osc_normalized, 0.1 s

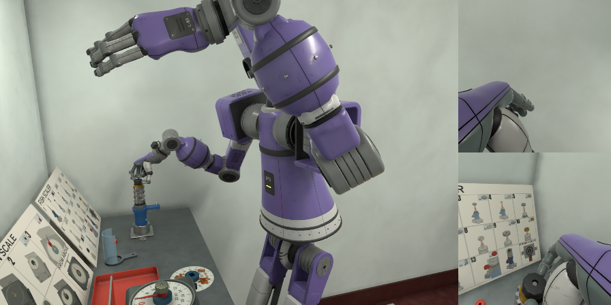R 348 -461 214, 33 16 -93, 48 -88 1, 20, tips 17 22 107, 17 69 108, 6 44 67, -10 42 59. L 507 246 677, 32 -86 -40, -93 -36 3, 96, tips 15 12 123, 21 -106 124, 4 -106 125, -13 -107 122. Base. Camera 638 832 648, -46 -85 -24, -88 48 -1

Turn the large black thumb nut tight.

[-0.004, 0.003, 0.001, -0.037, 0.063, 0.076, 0.52, 0.000, 0.000, 0.000, 0.000, 0.000, 0.000, 0.000, 0.000, 0.000, 0.000, 0.000, 0.000, 0.000, 0.000, 0.000, 0.000, 0.000, 0.000, -1.00, 0.000, 0.000, 0.000, 0.000, 0.000, 0.000, 0.000, 0.000, 0.000, 0.000, 0.000, 0.000, 0.000, 0.000, 0.000]
